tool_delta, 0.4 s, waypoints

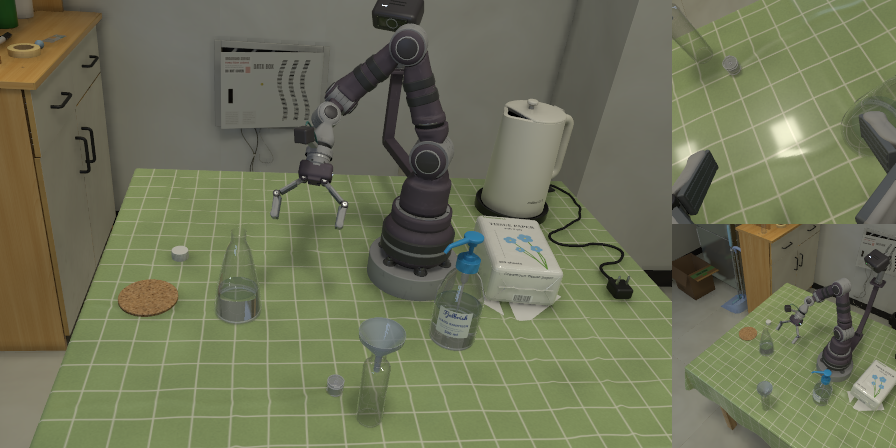R -4 508 863, -11 70 -71, -99 -4 11, 92. Camera 680, 4 50 86, 100 -9 0

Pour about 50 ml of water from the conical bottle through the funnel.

R443583518487518516500
